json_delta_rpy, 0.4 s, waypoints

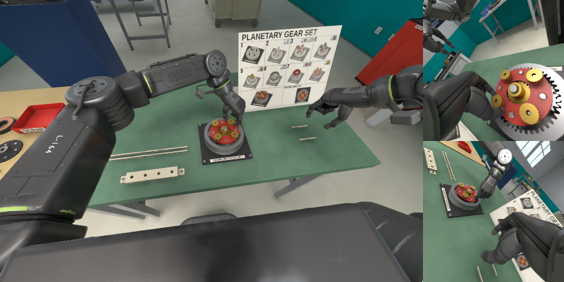R 352 -341 182, 1 0 -100, 82 58 1, 25, tips 12 13 105, 12 66 106, 5 36 62, -9 33 55, -18 33 50. L 459 -125 81, 0 0 -100, 62 78 1, 16, tips 13 -19 105, 13 -58 105, 5 -37 53, -8 -36 47, -18 -35 43. Base. Head -7 57. Camera 123 -10 483, 54 -6 -84, -12 -99 0

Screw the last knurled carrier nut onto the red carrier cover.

{"right": {"position": {"x": 0.2, "y": -0.1, "z": -0.1}, "thumb": {"thumb_x": 0.1, "thumb_y": 1.0, "thumb_z": 0.0}, "index": {"index_x": 0.0, "index_y": -0.8, "index_z": 0.0}, "middle": {"middle_x": -0.3, "middle_y": 0.6, "middle_z": -0.3}, "ring": {"ring_x": -0.1, "ring_y": 0.0, "ring_z": 0.0}, "little": {"little_x": 0.2, "little_y": 0.0, "little_z": 0.1}}, "left": {"position": {"x": -0.8, "y": 0.2, "z": 20.6}, "rotation": {"roll": -0.1, "pitch": -0.9, "yaw": 1.0}, "grip": 0.19, "thumb": {"thumb_x": 0.0, "thumb_y": 0.0, "thumb_z": -1.0}, "index": {"index_x": 0.0, "index_y": -0.5, "index_z": -0.3}, "middle": {"middle_x": 0.0, "middle_y": -0.1, "middle_z": 0.0}, "ring": {"ring_x": -0.1, "ring_y": -0.2, "ring_z": -0.1}, "little": {"little_x": 0.4, "little_y": 0.0, "little_z": -0.1}}, "base": {"forward": -0.3, "left": 0.1, "turn_left": 0.1}}
